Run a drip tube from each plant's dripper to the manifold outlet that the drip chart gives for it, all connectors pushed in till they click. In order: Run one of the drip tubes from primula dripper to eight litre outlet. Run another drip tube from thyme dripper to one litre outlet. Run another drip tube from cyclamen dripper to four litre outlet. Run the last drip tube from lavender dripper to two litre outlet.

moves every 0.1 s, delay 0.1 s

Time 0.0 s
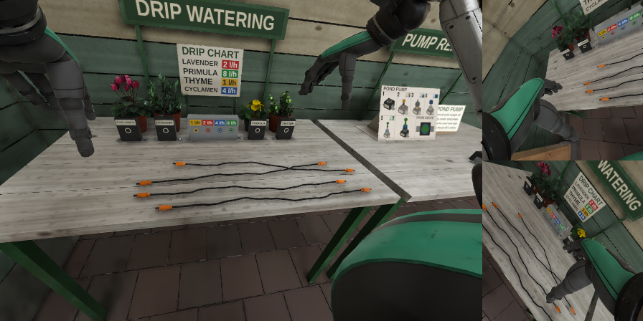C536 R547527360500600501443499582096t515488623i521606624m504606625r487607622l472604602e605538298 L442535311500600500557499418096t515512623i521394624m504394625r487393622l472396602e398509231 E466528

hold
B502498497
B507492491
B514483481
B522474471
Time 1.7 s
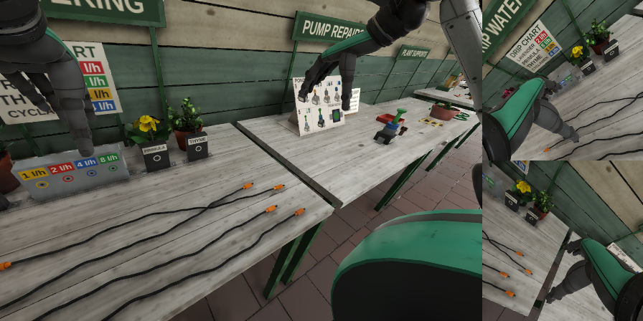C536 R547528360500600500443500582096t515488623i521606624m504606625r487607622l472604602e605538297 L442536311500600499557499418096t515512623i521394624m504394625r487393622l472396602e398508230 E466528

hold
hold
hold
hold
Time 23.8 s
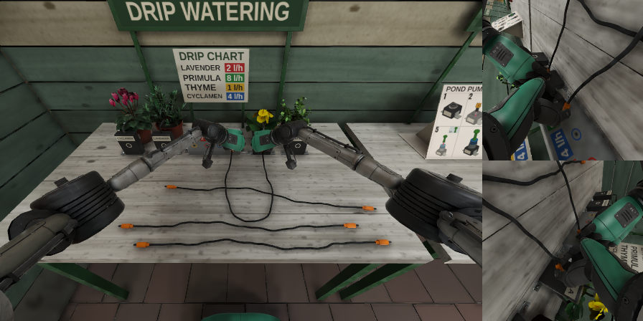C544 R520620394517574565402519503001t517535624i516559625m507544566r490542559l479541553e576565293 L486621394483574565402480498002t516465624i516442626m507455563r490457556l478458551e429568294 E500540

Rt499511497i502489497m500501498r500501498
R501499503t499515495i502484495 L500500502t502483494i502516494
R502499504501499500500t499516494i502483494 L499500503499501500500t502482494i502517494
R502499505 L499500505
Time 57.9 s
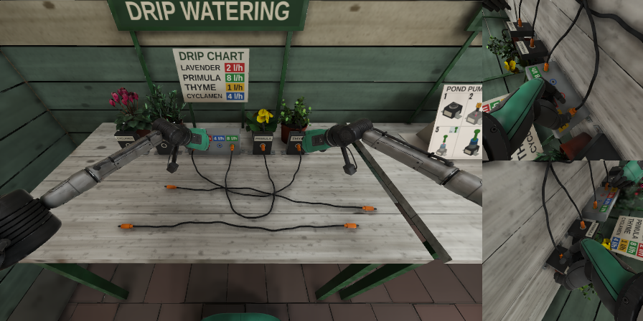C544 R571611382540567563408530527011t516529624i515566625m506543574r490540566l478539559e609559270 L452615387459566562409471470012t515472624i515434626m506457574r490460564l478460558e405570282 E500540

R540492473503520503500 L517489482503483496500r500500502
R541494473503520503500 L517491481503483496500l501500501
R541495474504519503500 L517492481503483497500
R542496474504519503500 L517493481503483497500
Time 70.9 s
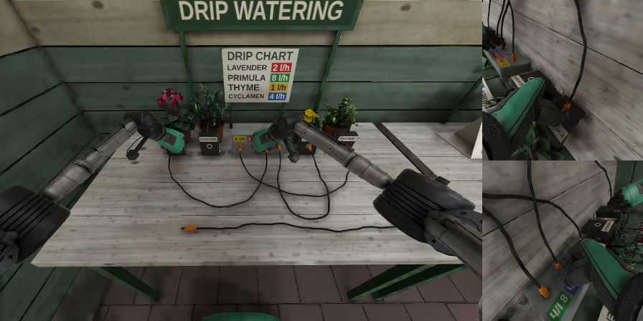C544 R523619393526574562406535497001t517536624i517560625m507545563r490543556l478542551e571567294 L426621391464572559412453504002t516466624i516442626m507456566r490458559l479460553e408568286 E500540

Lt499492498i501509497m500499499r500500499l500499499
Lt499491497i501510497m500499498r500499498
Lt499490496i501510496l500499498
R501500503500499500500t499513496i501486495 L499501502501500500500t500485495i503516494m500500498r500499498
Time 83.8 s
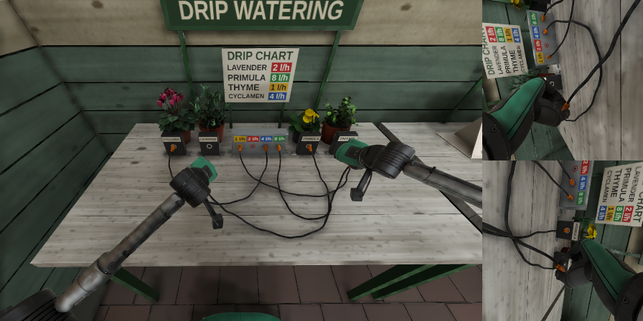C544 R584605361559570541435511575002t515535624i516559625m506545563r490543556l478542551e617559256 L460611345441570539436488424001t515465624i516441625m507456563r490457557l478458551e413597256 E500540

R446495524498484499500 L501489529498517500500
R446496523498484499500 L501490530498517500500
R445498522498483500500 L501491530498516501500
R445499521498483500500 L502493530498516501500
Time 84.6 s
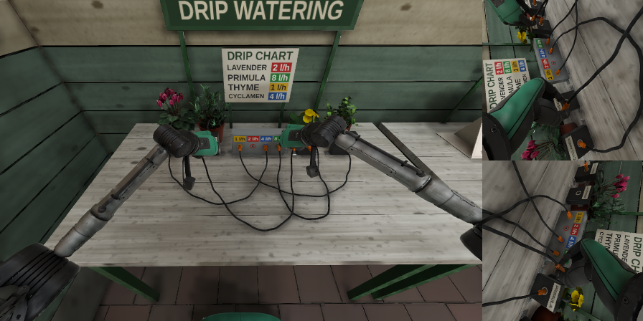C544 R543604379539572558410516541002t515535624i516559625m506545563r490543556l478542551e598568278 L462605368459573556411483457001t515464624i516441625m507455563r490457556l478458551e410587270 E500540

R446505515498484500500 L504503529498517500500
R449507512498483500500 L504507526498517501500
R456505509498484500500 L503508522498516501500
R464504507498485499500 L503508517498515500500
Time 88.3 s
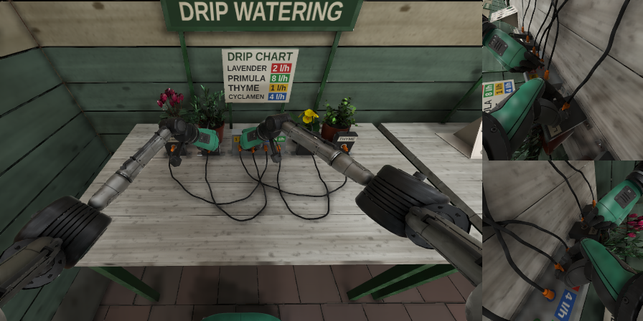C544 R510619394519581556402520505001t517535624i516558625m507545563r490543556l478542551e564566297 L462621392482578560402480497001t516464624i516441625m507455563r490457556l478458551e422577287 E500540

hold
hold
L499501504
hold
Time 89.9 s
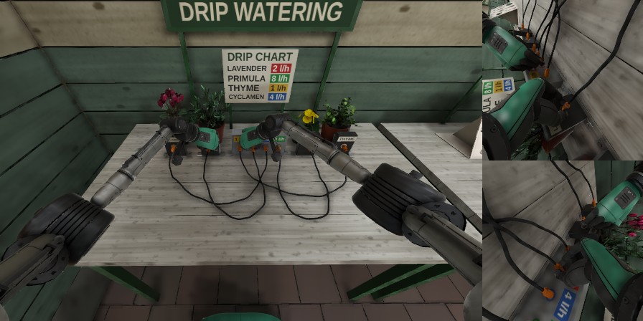C544 R510619395519581556402520504000t516536624i516557625m507545563r490543556l478542551e563566297 L462621394481578559402480494000t515463623i516442624m507455563r490457556l478459551e423576288 E500540

R503502510 L498501509m500499499
R503502511t503535481 L497501511
R504502513 L496502512
R504502514 L496502514
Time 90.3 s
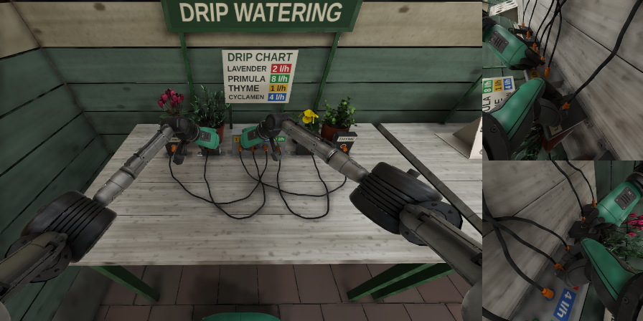C543 R510619396518581556402520504000t517537623i516557625m507545563r490543556l479542551e561566299 L462621395481578559402481494000t516463623i517442624m507455562r490457556l478459551e424575290 E500540

R505502516 L495502515
R506503517 L495503516
Lt503464480
L495503515
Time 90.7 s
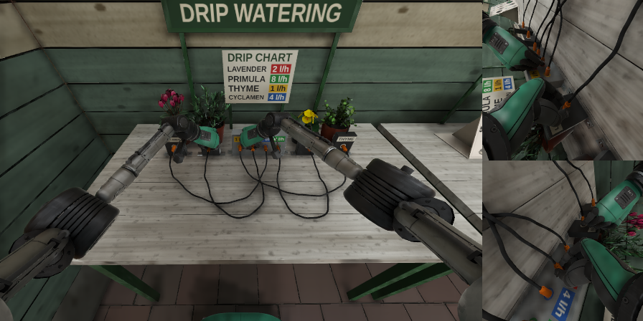C543 R510619398518581556402520503000t518537623i517557625m507545563r490543556l479542551e558564300 L462621396481578559402481494000t517463623i517441624m507454562r490457556l478459551e426574291 E500540

hold
hold
R503502505t501532483i506468482m500501499 L497501505t503467483i506532483
R501502499t500525489i504474488 L499500499t501474488i504526488r500499499
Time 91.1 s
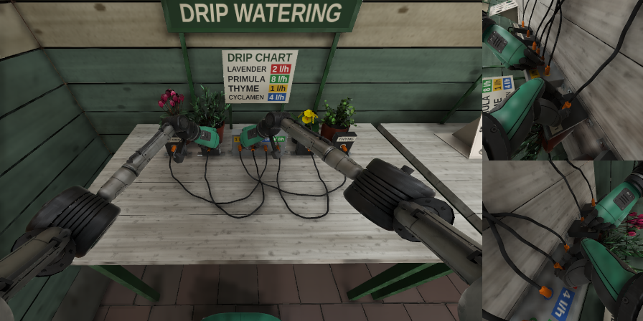C543 R510619398518581556402520503000t518537623i517557625m507545563r490543556l479542551e558565300 L462621397481578559402481494000t517463623i517441624m507454562r490457556l478459551e426574292 E500540

R500501496t500521492i503478491 L500500497t501479491i503522491
R500501495t501518493i503482492 L500499496t501482493i503518493
R500501495t500516494i501484493 Lt502484494i502516494
Rt500513496i499487495 Lt501488496i499513495
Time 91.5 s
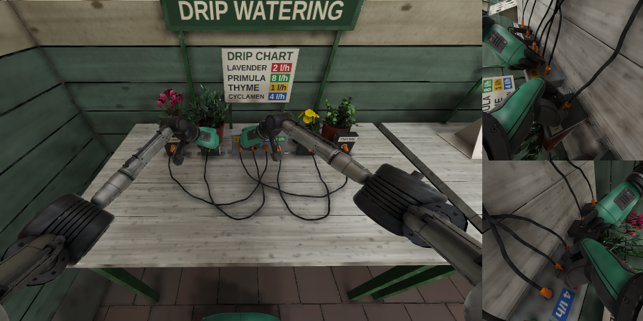C544 R510619394519580556402520505001t516536624i518558625m507546562r490543556l479542551e563566296 L462621393480578559402480493001t515463623i517441625m507455562r490456556l478458551e423577286 E500540

Rt501513496 Lt502487496i501514495
Rt503512496i502488496 Lt503488496i501513496
Li502512496
R499500498t502506498i501494498 Lt502494498i501506498
R499501499t500499500i500499500 L500499500t500501500i500501500
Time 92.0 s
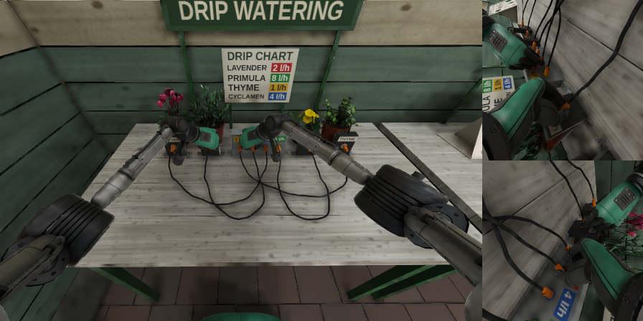C544 R510619394519580556402520505001t515536624i516559625m507545562r490543556l479542551e563566296 L462621393480578559402480493001t515464624i516440625m507455562r490456556l478458551e423576287 E500540

R499501500i500501500 Li500499500
Rt500499500i500502500 L501498500t500502500i500499500
Rt500499500i500502500 L500499500t500502500i500498500
Rt500498500i499503500 Lt500503500i500498500
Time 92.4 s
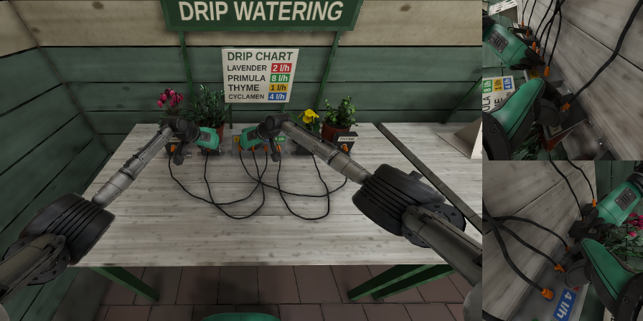C544 R509620395519580556402520505005t514533624i516560625m507545562r490543556l479542551e563566296 L462621394480578559402480493004t514466624i516438625m507455562r490456556l478458551e423576287 E500540

R501497497t500492500i499507500m500499504r500499502l500500502 L500497498t500508500i499494500m500501504r500502504l501501503
R501490493t501490500r500497504l500499503 L500490493m500500505r500501503
R501482487t501493500i500505500m500499508r500498506l501498506 L500482486m499501507r500502506l501502506
R500475480t500498500m500500503r500499504l500498505e526496496 L500475479m499500503
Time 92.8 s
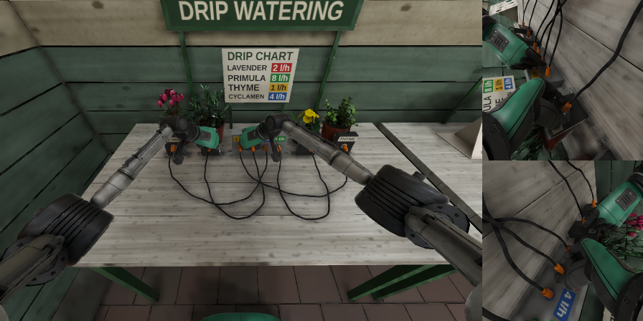C544 R510617393519581556402520505015t515525624i515567625m507544566r490541559l478541553e566566295 L462619392480578559402480493014t514473624i515433625m507455566r490458559l478460554e421577285 E500540

R500470470t500501500m500498505l500500503 L500470470m500502505r500500504l500500503
R500465461m500499504r500500502l500500502 L500466461r500500502l500500502
R501466456 L500466456m500501504r500500502l500500502
R501469456r500500502 L500470455t501501501
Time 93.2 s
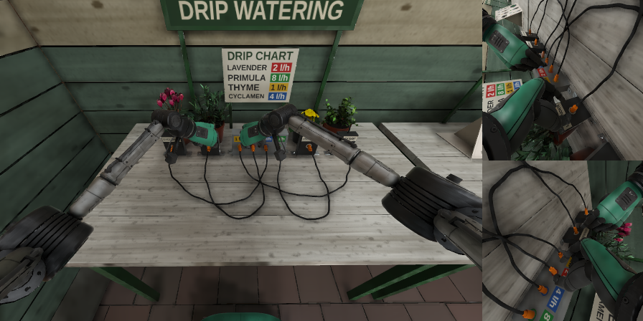C544 R510605380519580557402520505016t515525624i515568625m507543572r490540563l478540558e580565292 L463607379480578560402480493014t514474624i515432626m507457572r490458563l478461558e410579279 E500540

R501475460499500500500m499501502r500500502l500500501 L500476459m499499502r500500502
R500481466r500500502 L500483466r500501501
R501487475 L500488475r500501501
R500492484 L499493484r500501501
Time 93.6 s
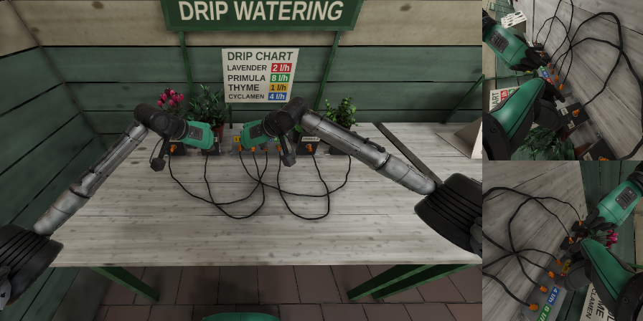C544 R510596365519580557402520504016t515525624i515569626m506544574r490540565l478540559e588564288 L463597365480578560402480493016t515475625i515432626m506457574r490459565l478461559e403580273 E500540

R500496491 L500497491
L500499496
hold
hold
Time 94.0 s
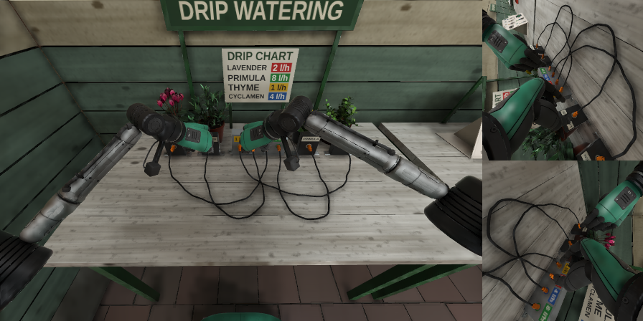C544 R510595362519581556402520504016t515525624i515569626m506544574r490540566l478540559e589564287 L463596361480578559402480493016t515475625i515432626m506457574r490460566l478461559e402580271 E500540

hold
hold
hold
hold
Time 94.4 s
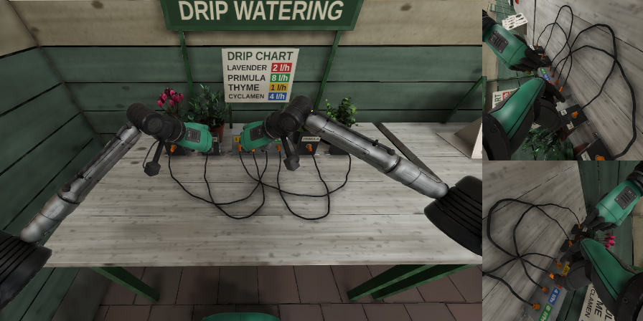C544 R510595362519581556402520504016t515525624i515569626m506544574r490540566l478540559e589564287 L463596361480578559402480493016t515475625i515432626m506457574r490460566l478461559e402580271 E500540

hold
hold
hold
hold
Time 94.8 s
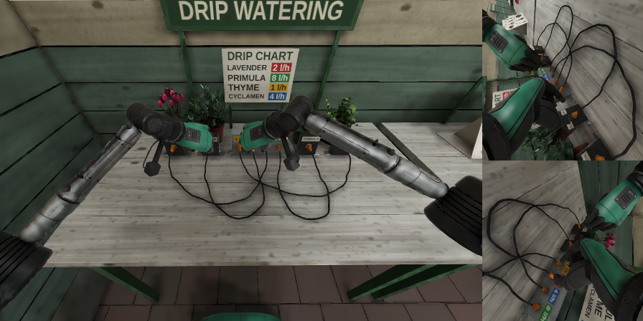C544 R510595362519581556402520504016t515525624i515569626m506544574r490540566l478540559e589564287 L463596361480578559402480493016t515475625i515432626m506457574r490460566l478461559e402580271 E500540

done
